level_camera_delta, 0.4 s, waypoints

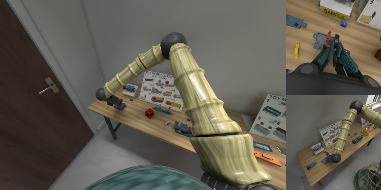R -207 582 586, 22 84 50, 91 1 -40, 11. Base. Head -16 40. Camera 676, 0 64 77, 100 0 0

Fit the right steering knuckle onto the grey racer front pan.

R521508481499501499489 B500500500 E500500
